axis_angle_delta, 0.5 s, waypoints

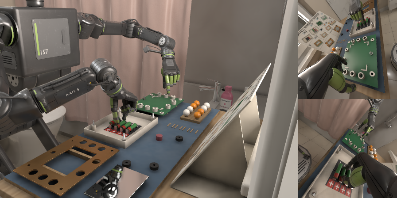R 413 2 48, 0 0 -100, 2 100 0, 12, tips 15 27 124, 16 64 125, 6 44 74, -10 40 66, -22 39 59. L 420 351 71, 0 1 -100, -62 79 0, 47, tips 15 -4 124, 15 -90 126, 6 -43 74, -10 -40 66, -21 -39 59. Base. Camera 894 -661 423, -46 82 -34, 87 50 3

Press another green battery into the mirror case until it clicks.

right position: -0.1 -0.2 -0.8; rotation: -0.47 0.51 -0.72 0.9; gripper: 0.0; thumb: 0.1 2.0 -0.6; index: 0.2 -1.6 -0.5; middle: 0.0 0.0 -0.4; ring: 0.0 0.0 -0.3; little: 0.1 0.0 -0.3
left position: 0.1 0.0 -0.1; rotation: 0.35 0.02 -0.93 0.3; gripper: 4.7; thumb: 0.0 0.0 0.0; index: 0.0 0.0 0.0; middle: 0.0 0.0 -0.1; ring: 0.0 0.0 -0.1; little: 0.1 0.0 0.0
base: 0.0 0.0 0.0
